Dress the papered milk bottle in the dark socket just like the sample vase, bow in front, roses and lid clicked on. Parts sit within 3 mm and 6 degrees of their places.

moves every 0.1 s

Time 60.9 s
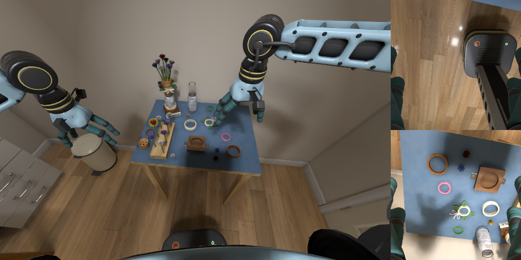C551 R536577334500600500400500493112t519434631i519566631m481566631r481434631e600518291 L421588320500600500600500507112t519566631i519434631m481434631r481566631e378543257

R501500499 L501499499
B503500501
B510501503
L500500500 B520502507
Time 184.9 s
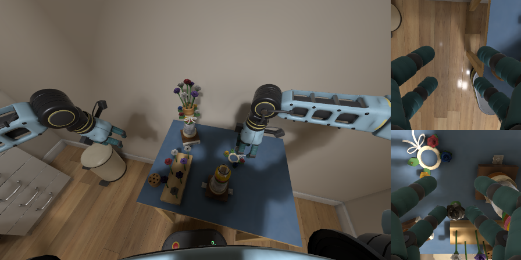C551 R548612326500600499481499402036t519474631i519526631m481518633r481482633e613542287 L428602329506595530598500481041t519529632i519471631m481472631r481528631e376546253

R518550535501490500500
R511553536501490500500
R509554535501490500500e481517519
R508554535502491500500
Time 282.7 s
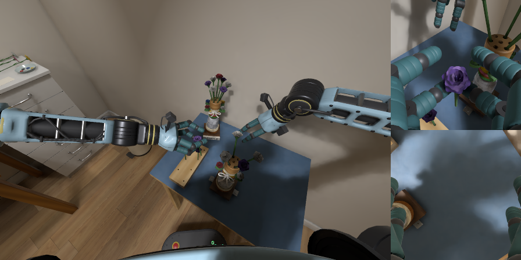C551 R562602339490595529594500533112t518435631i519565631m481564631r481435631e622538271 L506589321594533511512498401028t519522631i519478631m481492628r481509628e396533283

L518469492500523496500
L520470490499523495500
L521471490499523495500
L522471490499523495500
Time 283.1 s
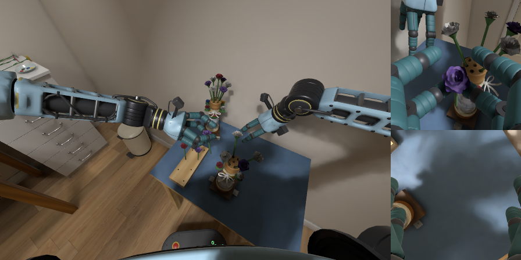C551 R562602339490595529594500533112t518435631i519565631m481564631r481435631e622538271 L513579318595528484484497401028t519522631i519478631m481492628r481509628e407522288

L523474489499523494500
L524478487499522494500
L521486487499519495500
L517492487499514496500
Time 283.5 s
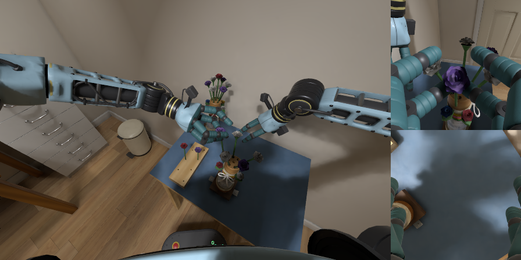C551 R562602339490595529594500533112t518435631i519565631m481564631r481435631e622538271 L521572313589522459459498409028t519522631i519478631m481492628r481509628e419521293

L510497491499508498500
hold
hold
hold
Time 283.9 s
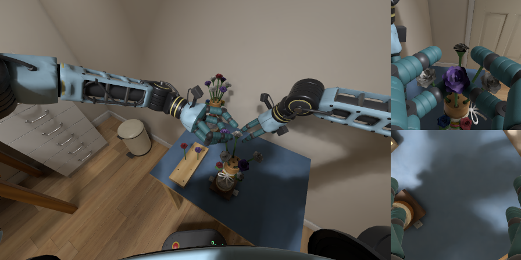C551 R562602338490595529594500533112t518435631i519565631m481564631r481435631e622538271 L523571312587521455455498411028t519522631i519478631m481492628r481509628e422522295

hold
L498500499499500498500
L497502499499500496500
L497505498
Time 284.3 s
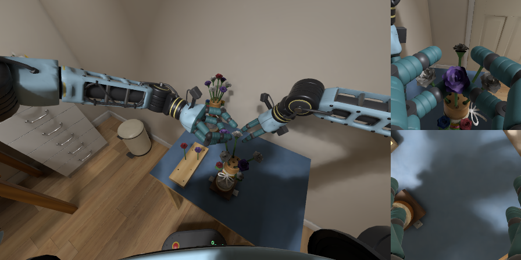C551 R562602339490595529594500533112t518435631i519565631m481564631r481435631e622538271 L523572312587518455455498411028t519522631i519478631m481492628r481509628e422524295

L499508498499500498500
L501510497
L502511497
L502513497
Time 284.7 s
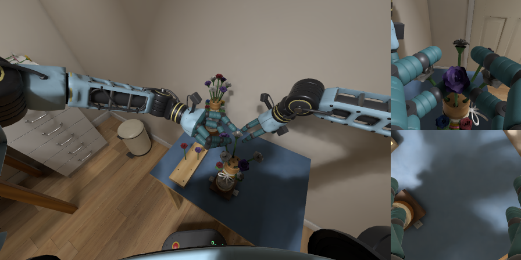C551 R562602338490595529594500533112t518435631i519565631m481564631r481435631e622538271 L523575311588517455454498411028t519522631i519478631m481492628r481509628e422527297

L502514497
L501510497
hold
L500501498
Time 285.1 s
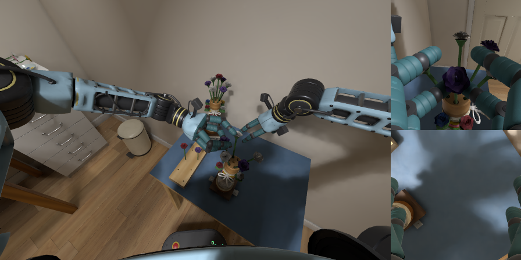C551 R562602338490595529594500533112t518435631i519565631m481564631r481435631e622538270 L524579311588517455454498411028t519522631i519478631m481492628r481509628e423529297

hold
hold
hold
Lm500503499r500497499
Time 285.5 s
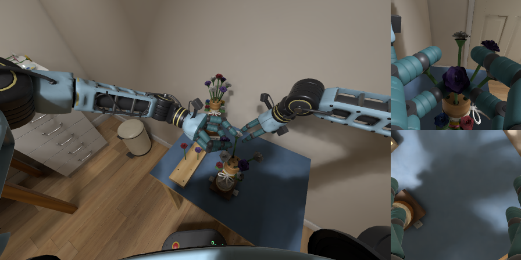C551 R562602339490595529594500533112t518435631i519565631m481564631r481435631e622538271 L524579311588517455454498411028t519522631i519478631m481492628r481509628e423529298

Lm500501499r500499499
Lt500501500i500499500m500499500r500501500
Lt500503500i500497500m500497500r500503500
Lt500502500i500498500m500497500r500503500
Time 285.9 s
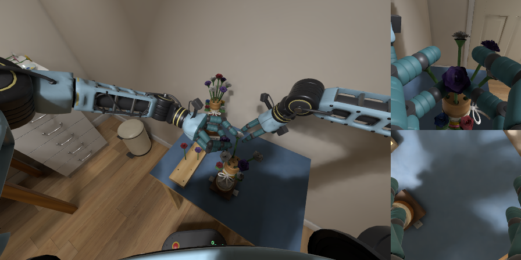C551 R562602338490595529594500533112t518435631i519565631m481564631r481435631e622538271 L524579311588517455454498411031t519524631i519477631m481490628r481511628e423529298

hold
Lm500491502r500509502
Lm500490503r500510503
Lm500490503r500509503
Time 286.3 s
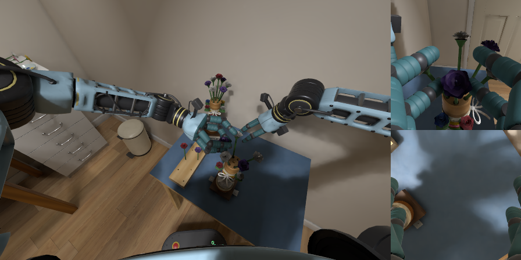C551 R562602339490595529594500533112t518435631i519565631m481564631r481435631e622538271 L524579311588517455454498411032t519524631i519476631m481482630r481519630e423529298

Lm500493502r500506502
Lr500504501
hold
hold
L491498503m500499500
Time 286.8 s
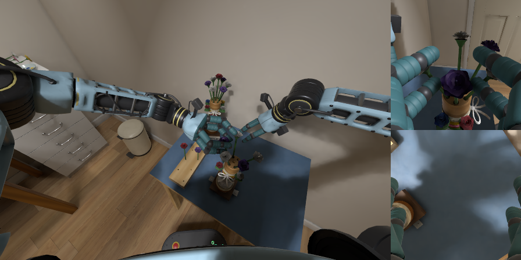C551 R562602339490595529594500533112t518435631i519565631m481564631r481435631e622538271 L524579311588517455454498411032t519524631i519476631m481477631r481523631e423529298

L483496507
L477492510
L476488510
L479484509
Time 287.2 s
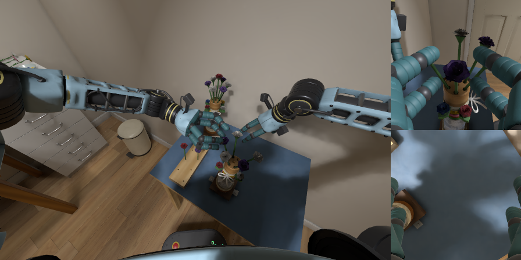C551 R562602338490595529594500533112t518435631i519565631m481564631r481435631e622538271 L518577314588517455455498411032t519524631i519476631m481476631r481524631e419528296

L483483507e495489494
L489487504
hold
hold
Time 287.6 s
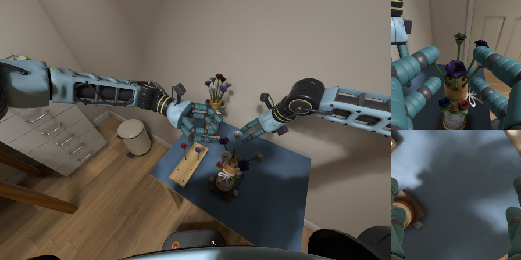C551 R562602339490595529594500533112t518435631i519565631m481564631r481435631e622538271 L514572316588517455455498411032t519524631i519476631m481476631r481524631e418524294

hold
hold
L499496501500498499500
L500489507501492496500
L498478516501483492500e474508491
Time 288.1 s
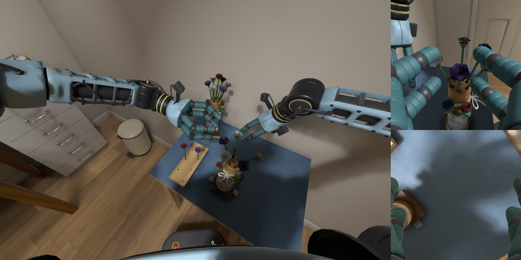C551 R562602338490595529594500533112t518435631i519565631m481564631r481435631e622538270 L514570318590515460459499409032t519524631i519476631m481476631r481524631e417524294

L493467527501474488500e461512484
L483456537500466485500e450518476
L469450543499460485500e444521466
L454448544498456487500e442525457
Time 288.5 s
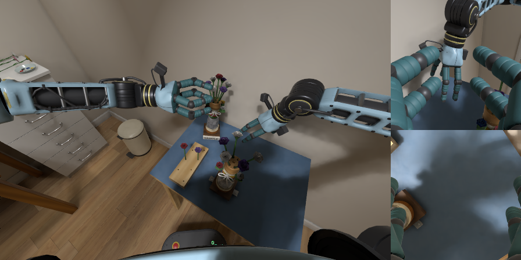C551 R562602338490595529594500533112t518435631i519565631m481564631r481435631e622538270 L508554333600499500500502400032t519524631i519476631m481476631r481524631e401529286

L441452539496456491500e445524449
L432459531495458494500e451524444
L431469520495462497500
L437479511495468499500
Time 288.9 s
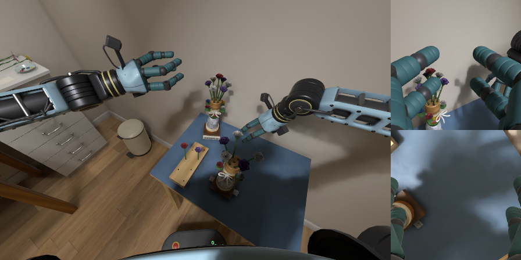C551 R562602339490595529594500533112t518435631i519565631m481564631r481435631e623538271 L485540345587494549549496413032t519524631i519476631m481476631r481524631e383537267

L449488504495476501500
L466494501496485501500
L483497500498492501500
hold
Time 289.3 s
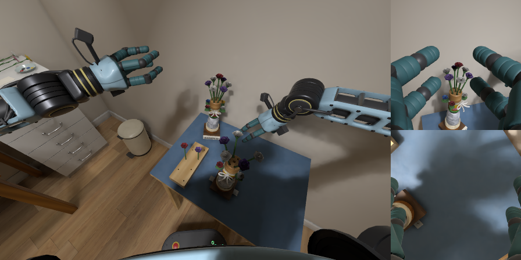C551 R562602339490595529594500533112t518435631i519565631m481564631r481435631e622538271 L473538346577498564564493423032t519524631i519476631m481476631r481524631e378541256

L499499499
hold
hold
hold
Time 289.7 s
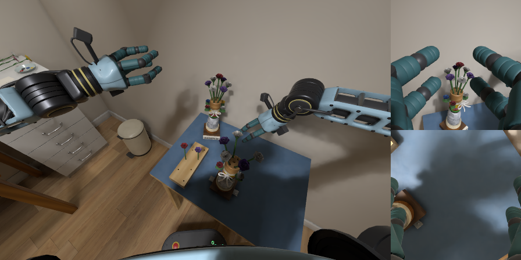C551 R562602339490595529594500533112t518435631i519565631m481564631r481435631e622538271 L473538346577498564564493423032t519524631i519476631m481476631r481524631e377541255

hold
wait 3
L501500499
L500502501499499501500
L499508505497497503500
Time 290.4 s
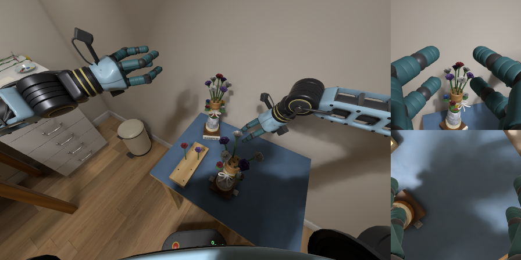C551 R562602339490595529594500533112t518435631i519565631m481564631r481435631e622538271 L473538346576498564564493424032t519524631i519476631m481476631r481524631e377542256

L498514509495493506500
L496523513492490509500e503512511
L493530516489487511500e503517513
Re499499502 L488538517486485513500e505520514
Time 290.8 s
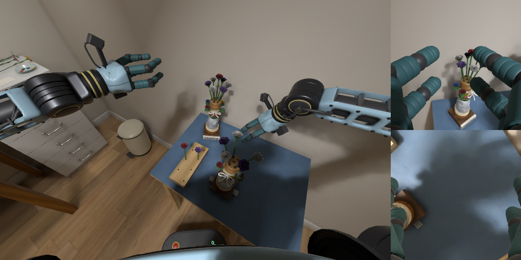C551 R562602339490595529594500533112t518435631i519565631m481564631r481435631e622538271 L472546351569511572572493431032t519524631i519476631m481476631r481524631e378545259

Re500500500 L483544515483483515500e506525514
L476549510480482517500e507531512
L469554503477482518500e507535509
L461557494474482518500e508538505
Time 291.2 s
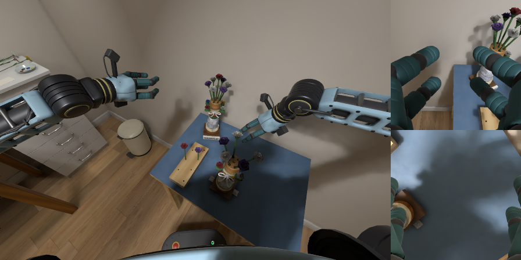C551 R562603339490595529594500533112t518435631i519565631m481564631r481435631e622538271 L463564356548540578586495450032t519524631i519476631m481476631r481524631e380555262

L455559484471483517500e508540500
L451558475469484516500e509541496
L449556466468486514500e509539491
L450551460468488513500e509537488
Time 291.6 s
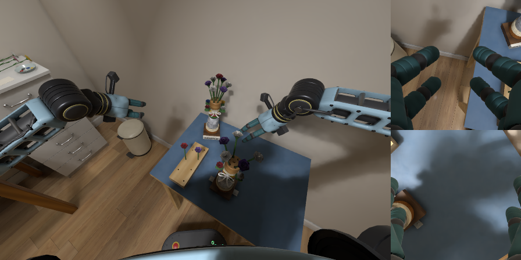C551 R562602339490595529594500533112t518435631i519565631m481564631r481435631e622538271 L446585348523573564595497468032t519524631i519476631m481476631r481524631e383568260

L454545457470490511500e508532486
L459536458473492509500e508527487
L468528463478494507500e506521488
L477518471484496505500e505515492
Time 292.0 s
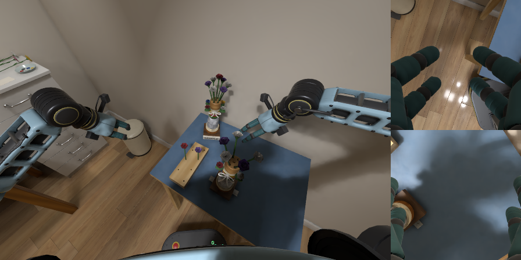C551 R562603339490595529594500533112t518435631i519565631m481564631r481435631e622538271 L431600333509592538598499479032t519524631i519476631m481476631r481524631e385578255

L487510482490497503500e503509496
Le502505500
hold
hold
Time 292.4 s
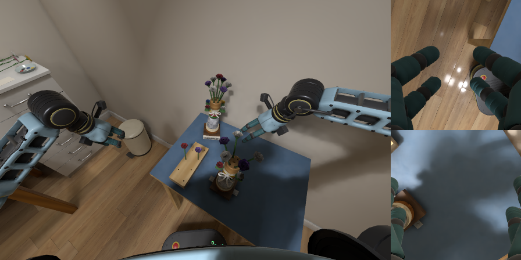C551 R562602339490595529594500533112t518435631i519565631m481564631r481435631e622538271 L428602329506595530598500481032t519524631i519476631m481476631r481524631e386580253

hold
L500500499
R497500498501499500500t500509500i500491500m500491500r500510500
R490502497503495502500t500511500i500488500m500488500r500512500
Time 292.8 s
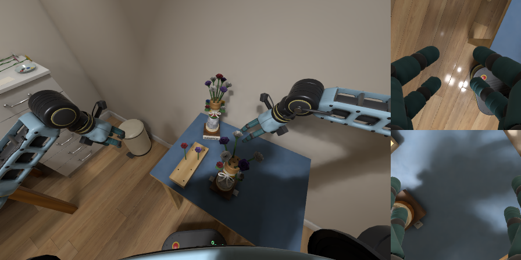C551 R561602339490595530594499534104t518441632i519560632m481560632r481440631e622538271 L428602329506595530598500481032t519524631i519476631m481476631r481524631e386580254

R482504496506490503500t500510500i500489500m500489500r500511500
R475505496509486505500t500510499i500490499m500490499r500511499
R470506496510484506500t500510500i500490500m500489500r500511500
R469506498510483507500t500511500i500489500m500489500r500511500
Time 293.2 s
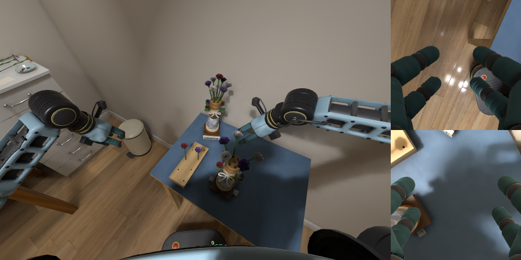C551 R552604338479591536587500549078t518454631i519547631m481547631r481453631e622539271 L428602329506595530598500481032t519524631i519476631m481476631r481524631e386580254

R469506502510482507500t500511500i500488500m500488500r500512500
R470506508510482508500t500511500i500489500m500489500r500512500e495508510
R470506512510482509500t500511500i500489500m500489500r500512500
R471506515509482510500t500512500i500488500m500488500r500512500
